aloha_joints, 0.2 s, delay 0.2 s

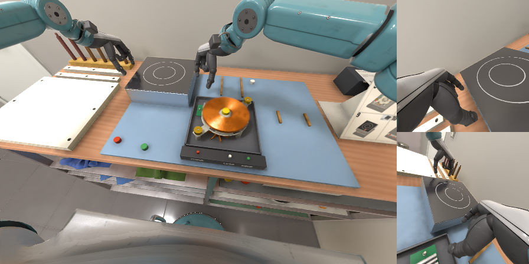R joints 112 15 -95 78 93 -53 33, 583 48 120, -12 16 -98, 80 60 0, 40, tips 16 9 124, 15 84 125, 7 44 74. L joints 118 58 -108 77 103 -49 22, 642 354 111, 0 -30 -95, -100 0 0, 40, tips 15 -9 124, 15 -84 125, 6 -43 75. Torso joints 238. Base. Camera 168 9 391, 57 7 -82, 13 -99 0
[2.062, 1.016, -1.883, 1.344, 1.803, -0.855, 0.376, 0.41, 0.015, -0.009, 0.124, 0.015, -0.084, 0.125, 0.006, -0.043, 0.075, 1.957, 0.265, -1.660, 1.369, 1.617, -0.918, 0.570, 0.42, 0.016, 0.009, 0.124, 0.015, 0.084, 0.125, 0.007, 0.044, 0.074, 0.238, 0.000, 0.000, 0.000]

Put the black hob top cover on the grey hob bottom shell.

[2.061, 1.016, -1.883, 1.343, 1.804, -0.854, 0.375, 0.42, 0.015, -0.009, 0.124, 0.015, -0.084, 0.125, 0.006, -0.043, 0.075, 1.985, 0.185, -1.729, 1.308, 1.467, -0.912, 0.965, 0.42, 0.016, 0.008, 0.125, 0.015, 0.084, 0.125, 0.007, 0.044, 0.074, 0.238, 0.000, 0.000, 0.000]
